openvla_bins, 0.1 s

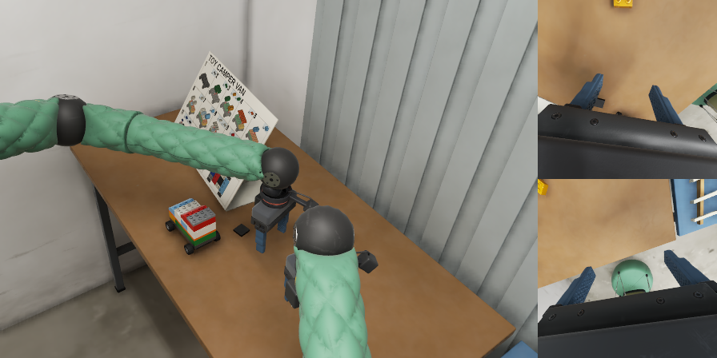R 67 240 861, -5 76 65, 46 59 -66, 110. L 6 137 1195, -6 76 64, -59 49 -64, 74. Base. Camera 993, 5 -76 -65

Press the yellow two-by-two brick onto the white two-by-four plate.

128 128 128 128 128 128 255 146 139 128 129 122 123 171 128 128 128
